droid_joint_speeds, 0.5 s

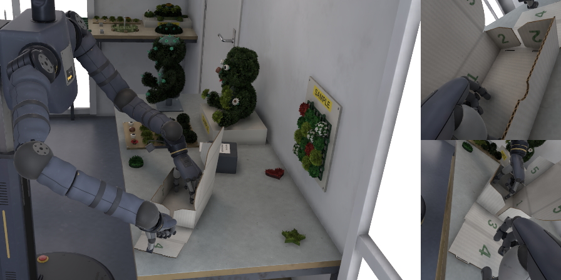R joints 34 68 -63 77 127 -53 -94, 446 -379 26, 3 11 -99, 29 95 11, 30, tips 16 16 107, 16 78 107, 6 44 74, -10 40 66, -22 39 60. L joints 35 6 -58 78 29 -56 5, 513 -93 16, 0 0 -100, -65 76 -1, 49, tips 15 -2 124, 14 -89 125, 6 -44 72, -10 -40 65, -21 -40 58. Torso joints 771. Base. Camera 544 -1702 1038, 2 89 -45, 100 1 7

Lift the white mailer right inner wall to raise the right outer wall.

[-0.05, -0.11, 0.01, -0.14, -0.02, 0.02, -0.10, 0.69, 0.000, 0.000, 0.000, 0.000, 0.000, 0.000, 0.000, 0.000, 0.000, 0.000, 0.000, 0.000, 0.000, 0.000, 0.000, 0.00, 0.00, 0.00, 0.00, 0.00, 0.00, 0.00, 0.51, 0.000, 0.000, 0.000, 0.000, 0.000, 0.000, 0.000, 0.000, 0.000, 0.000, 0.000, 0.000, 0.000, 0.000, 0.000, 0.000, 0.000, 0.000, 0.000]
